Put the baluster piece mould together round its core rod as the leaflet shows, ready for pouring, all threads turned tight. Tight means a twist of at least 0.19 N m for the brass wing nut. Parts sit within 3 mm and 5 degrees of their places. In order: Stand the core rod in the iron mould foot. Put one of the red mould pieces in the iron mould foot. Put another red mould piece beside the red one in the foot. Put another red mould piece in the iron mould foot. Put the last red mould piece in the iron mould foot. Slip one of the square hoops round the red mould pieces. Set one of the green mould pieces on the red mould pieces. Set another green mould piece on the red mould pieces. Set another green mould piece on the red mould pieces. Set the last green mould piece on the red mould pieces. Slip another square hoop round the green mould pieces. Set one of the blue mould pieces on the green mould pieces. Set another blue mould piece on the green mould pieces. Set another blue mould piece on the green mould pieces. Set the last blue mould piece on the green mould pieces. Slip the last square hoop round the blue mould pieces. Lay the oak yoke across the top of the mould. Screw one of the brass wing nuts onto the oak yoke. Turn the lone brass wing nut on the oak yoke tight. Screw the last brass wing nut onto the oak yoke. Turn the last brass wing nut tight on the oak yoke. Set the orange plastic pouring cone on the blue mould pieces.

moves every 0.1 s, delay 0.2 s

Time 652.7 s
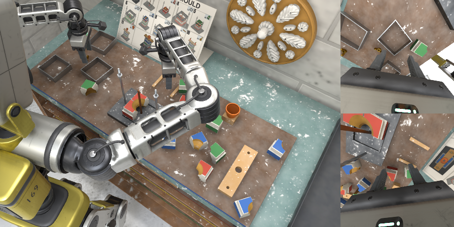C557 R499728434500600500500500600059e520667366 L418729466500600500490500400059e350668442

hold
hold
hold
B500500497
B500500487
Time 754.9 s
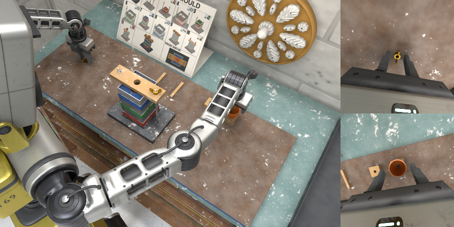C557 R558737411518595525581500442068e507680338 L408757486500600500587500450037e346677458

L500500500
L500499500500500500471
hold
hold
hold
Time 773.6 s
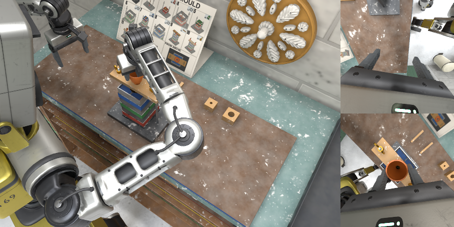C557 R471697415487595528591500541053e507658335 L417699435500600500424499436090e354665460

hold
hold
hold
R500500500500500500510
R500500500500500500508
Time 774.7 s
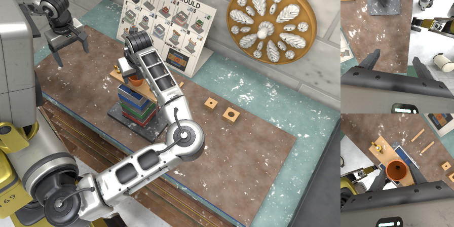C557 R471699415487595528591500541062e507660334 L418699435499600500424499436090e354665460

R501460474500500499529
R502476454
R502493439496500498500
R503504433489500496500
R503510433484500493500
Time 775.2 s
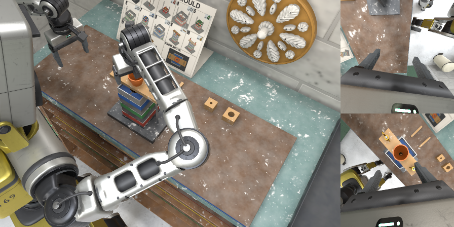C557 R472684399488595527591499541090e509653325 L417699435500600499424499436090e354665460

R503511436482500492500e502492472
R503508447485500494500
R502505465491500497500
R500503482495500499500
R500502494
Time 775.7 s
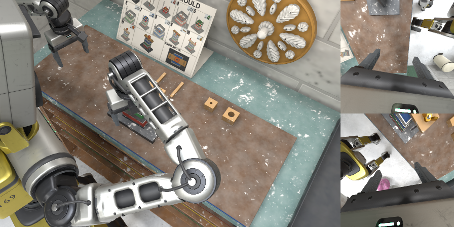C557 R473688367499600503591499541090e512650308 L417698435500600499424499436090e354665460

hold
hold
R500500500
hold
hold
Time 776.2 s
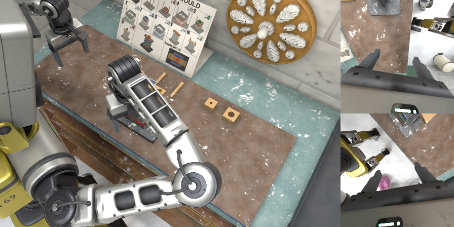C557 R473688364500600500591500541090e512650306 L418698435500600500424499436090e354665460

hold
hold
hold
hold
hold
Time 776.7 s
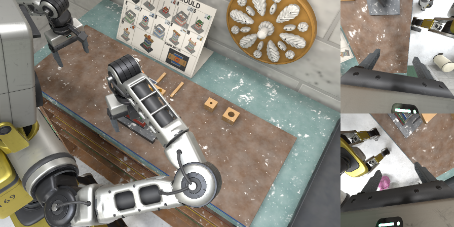C557 R473688364500600500591500541090e512650306 L418699435500600500424499436090e354665460

done
